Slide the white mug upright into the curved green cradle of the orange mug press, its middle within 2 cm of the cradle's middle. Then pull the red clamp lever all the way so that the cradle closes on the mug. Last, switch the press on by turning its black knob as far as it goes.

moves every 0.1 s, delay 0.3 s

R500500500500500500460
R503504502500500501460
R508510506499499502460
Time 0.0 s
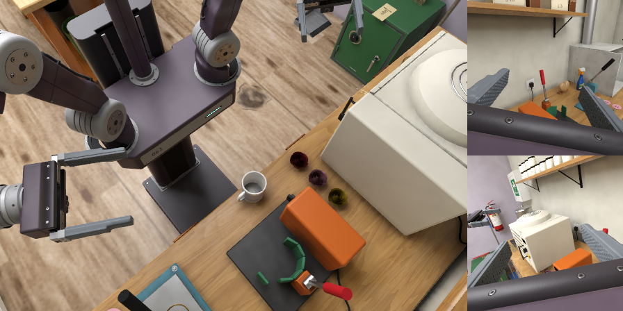C564 R455622296597508522522502402110e409590336 L554628388497507400403523504110e509592428

R514519512498498503460
R520528516498497504473
R525534520498496506500
R528538523497496507500
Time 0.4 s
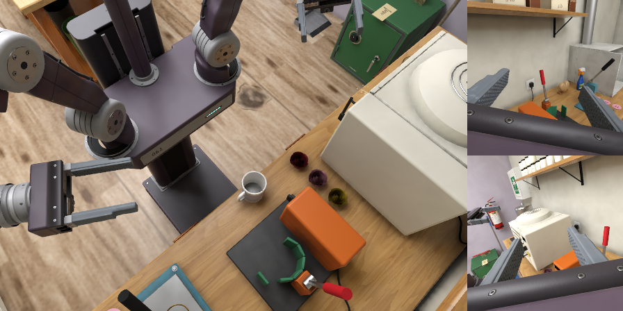C564 R458626299597510523523501403046e410590337 L554628389497507400403523504110e509592428

R529541524497496507500
R528542524497496507500
R527544522497496508500
R525546520497496508500
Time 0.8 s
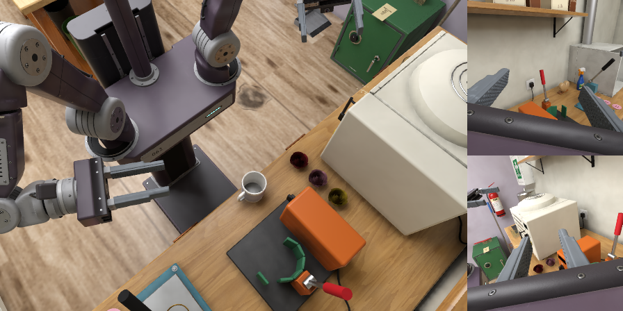C564 R470642308594518528528500404043e413590338 L554628389497507400403523504110e509592428

R523547518497496508500
R521549517496496508500
R518551514496496508500
R515553512497496507500
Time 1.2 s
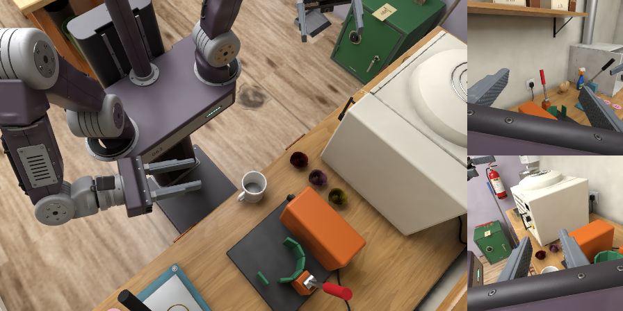C564 R481661317590529533534499406043e417591333 L554628389497507400403523504110e509592428

R512554509497496507500
R510556507497496508500
R507556504496497508500 L499499499
R505556503496497507500
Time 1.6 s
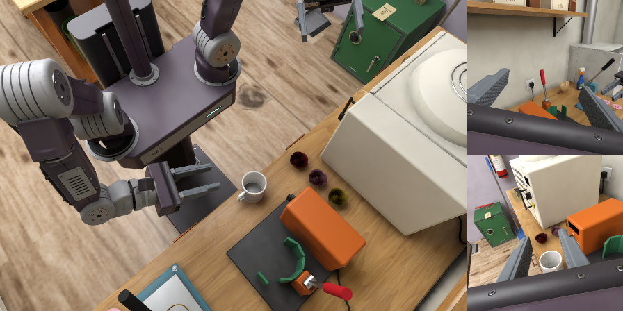C564 R488683323585538537541499409043e425597320 L554628389497507400403523504110e509592428

R504557502496497507500
R504557502497497507500
R504553502497497507500
R503548502497497506500
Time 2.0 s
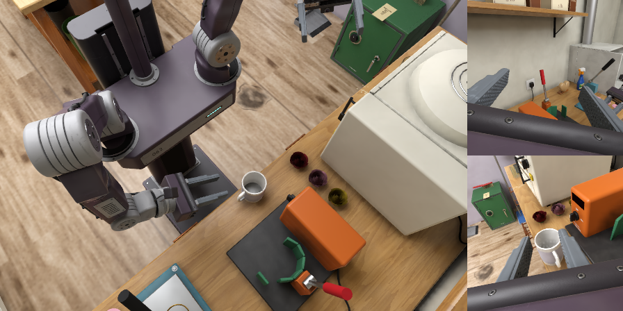C564 R491704324579547540545499411043e432607308 L554628388497507400403523504110e508592428

R502538501497498505500
R501527501498499504500
R500516500498499503500
hold
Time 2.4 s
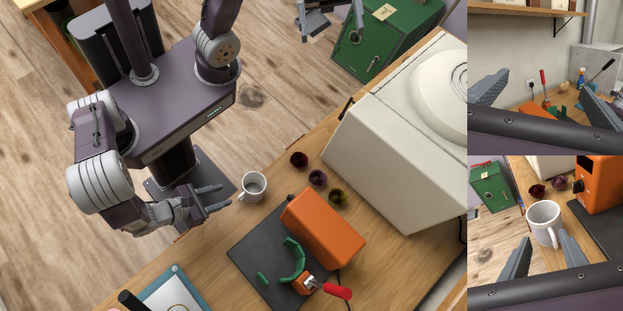C564 R493727325572555542550500413043e444626297 L554628388497507400403523504110e508592428

hold
hold
hold
hold
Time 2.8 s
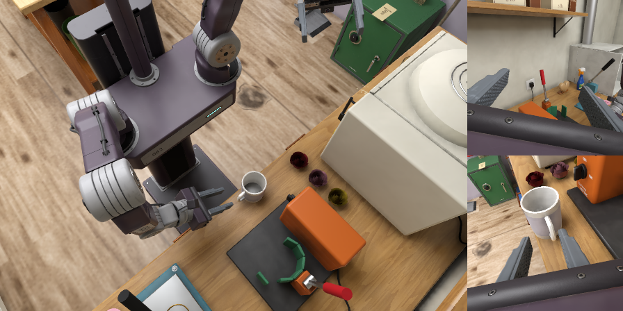C564 R494731325570558542551500414043e445628297 L554628388497507400403523505110e508592428

R499499500
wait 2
R499500500
R503504501500498499500
R508508502500495499500
R514514503500492500500
R518518504500491500500
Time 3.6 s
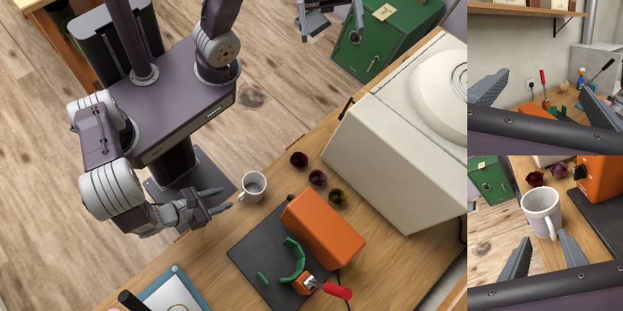C564 R494731325570558542551500414043e446629297 L554628388497507400403523505110e508592428

R519519507500493500500
R517516509500496500500
R513513509
R509509508
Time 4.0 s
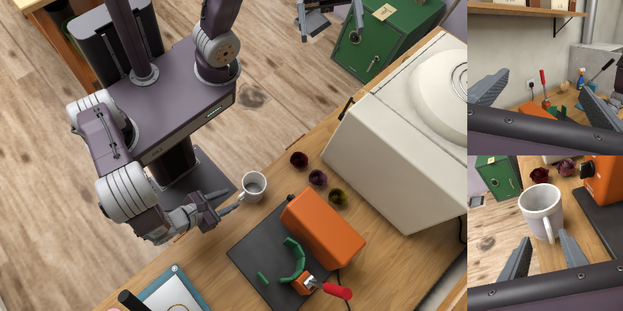C564 R500738327565557550561500420043e454637298 L554628388497507400403523504110e508592428

R504504505
R500501501
hold
hold
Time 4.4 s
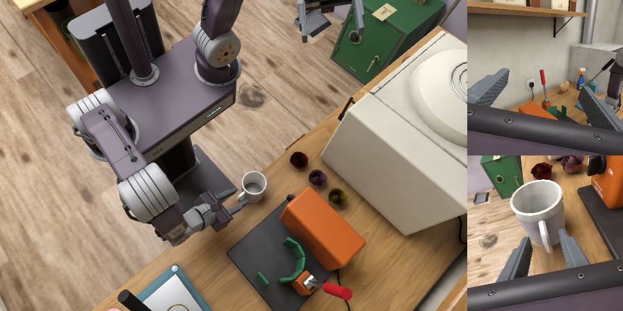C564 R506743331564557551562500422043e459641300 L554628388497507400403523504110e508592428

R499499500500500500460
R499499500500500500460
R499499500500500500469
hold
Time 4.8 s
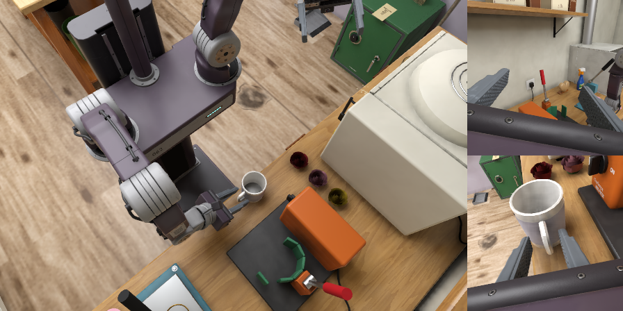C564 R506743331564557551562500422043e459641300 L554628388497507400403523505110e508592428

R499498500
R499492500
R499484498500501499500
R499480490500504499500
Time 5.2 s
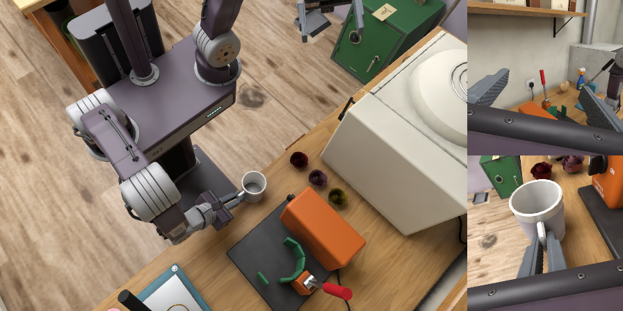C564 R506743331564557551562500422009e459641300 L554628388497507400403523505110e508592428

R499480479501508499500
R498488467501513499500
R498496460501516498500
R498500460501517499500
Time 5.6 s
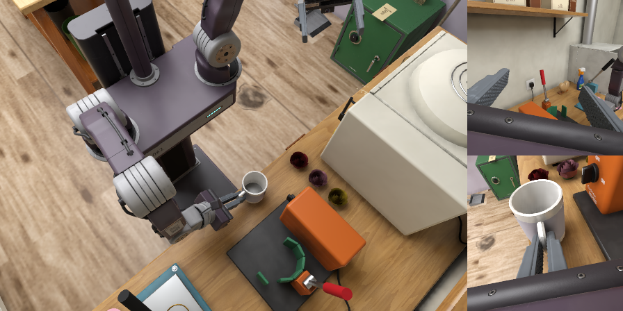C564 R506736326567558547557500418009e455634300 L555628388497507400403523505110e508592428

R499501463500516499500
R499501467500515499500
R499502471500515499500
R499501475500514499500
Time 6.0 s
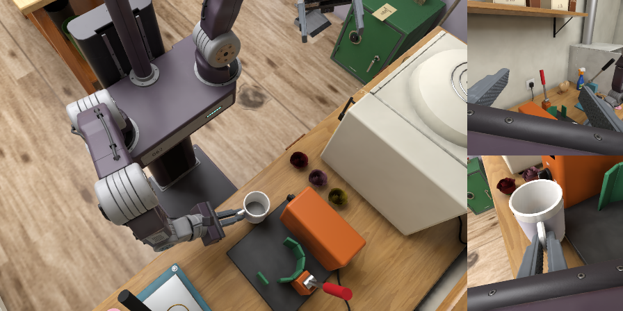C564 R505736309577557530536500407009e449634296 L554628388497507400403523505110e508592428

R498501479500513499500
R498501484500510499500
R498500489500507499500
R499499494
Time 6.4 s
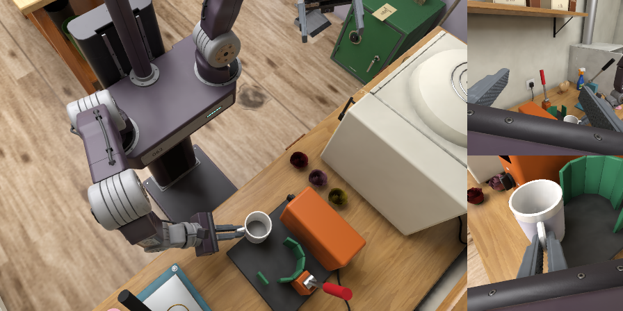C564 R505737298581557513516500401009e447635294 L554628388497507400403523505110e508592428

hold
hold
hold
hold
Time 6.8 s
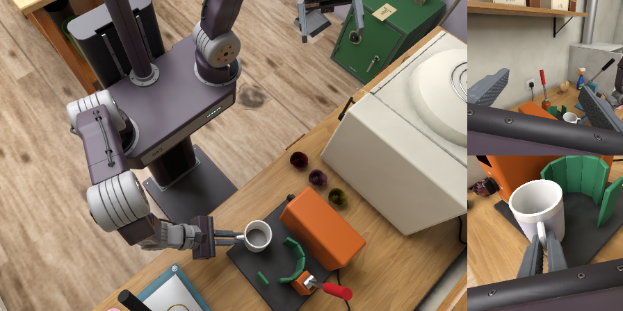C564 R505737295582557508510500400009e446635294 L554628388497507400403523505110e508592428

R503499496500503498500
R509499492501506498500
R514499488501508499500
R517499486500509499500
R519500484500510499500
R518500485500511499500
